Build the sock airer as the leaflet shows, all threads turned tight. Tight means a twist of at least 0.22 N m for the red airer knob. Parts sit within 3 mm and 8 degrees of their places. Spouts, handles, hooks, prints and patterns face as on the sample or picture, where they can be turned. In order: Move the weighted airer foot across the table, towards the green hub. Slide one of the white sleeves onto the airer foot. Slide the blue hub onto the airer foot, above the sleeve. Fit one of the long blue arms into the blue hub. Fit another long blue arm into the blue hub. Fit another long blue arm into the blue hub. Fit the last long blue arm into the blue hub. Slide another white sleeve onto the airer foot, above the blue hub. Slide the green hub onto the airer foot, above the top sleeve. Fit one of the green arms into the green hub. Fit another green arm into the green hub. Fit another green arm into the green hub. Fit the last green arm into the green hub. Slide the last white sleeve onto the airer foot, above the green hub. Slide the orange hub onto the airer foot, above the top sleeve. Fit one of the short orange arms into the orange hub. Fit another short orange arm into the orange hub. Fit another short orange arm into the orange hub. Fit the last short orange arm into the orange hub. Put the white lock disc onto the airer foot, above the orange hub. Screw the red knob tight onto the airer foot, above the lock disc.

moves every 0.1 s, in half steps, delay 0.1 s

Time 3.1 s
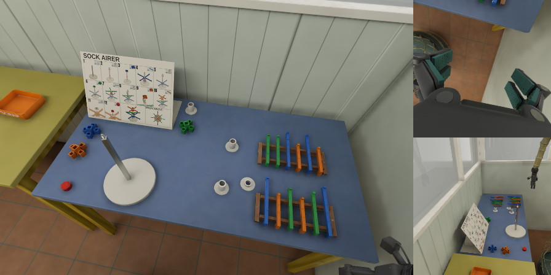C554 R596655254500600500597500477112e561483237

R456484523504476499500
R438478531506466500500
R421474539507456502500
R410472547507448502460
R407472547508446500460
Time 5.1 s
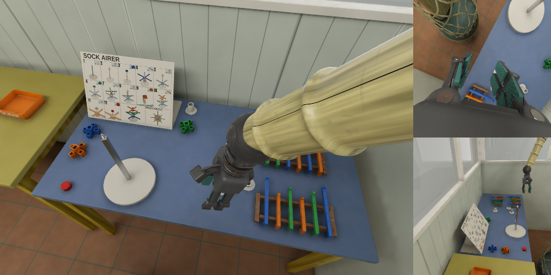C554 R500629304473596496487501599050e548475245

R404480550500446511500
R404480550498446510500
R405480549496446510500
R405480549496446510500
R405480551494446508500
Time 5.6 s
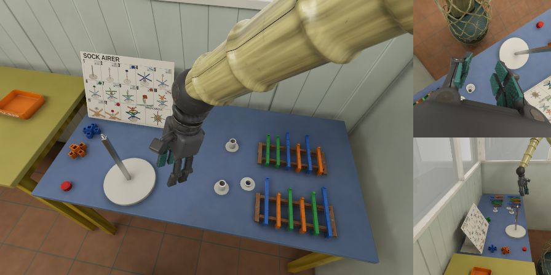C554 R474623317473594478439501579050e545484266

R405480551494446508500
R404480550494446508500
R405480549493446507500
R407480547493448504500
R405480549493448504500
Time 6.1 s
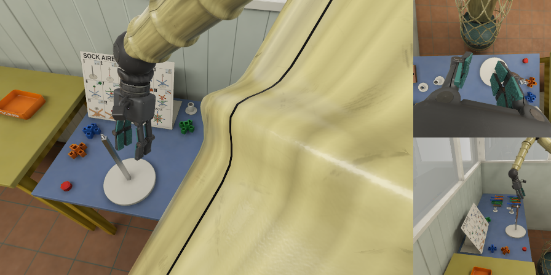C554 R448617331485590460407501537050e529493290

R405480549493446504500
R411484546491448503500
R430500536493452501500
R451516524494460500500
R476524512496472501500
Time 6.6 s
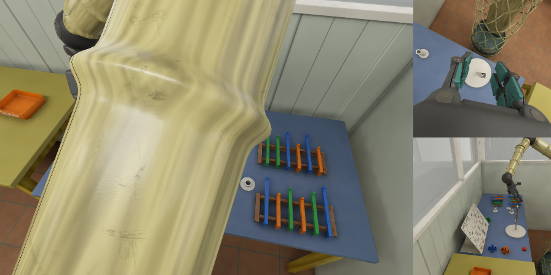C554 R427616342505587451400501491050e506502309

R494522503499484501500
R501514499500492500500
hold
hold
hold
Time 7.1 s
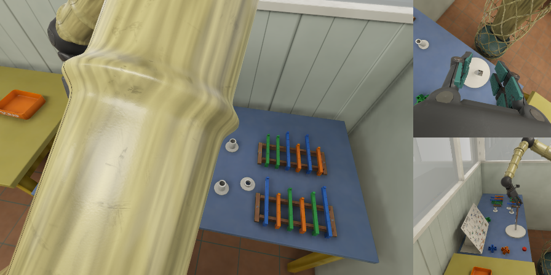C554 R426619342509586451401500483050e503505312

hold
hold
R503500500
hold
R501500499
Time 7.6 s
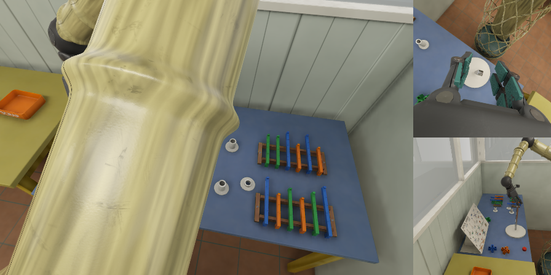C554 R426619342509587451401500483050e504505311

hold
hold
hold
R497512500
R496528501
R496548501
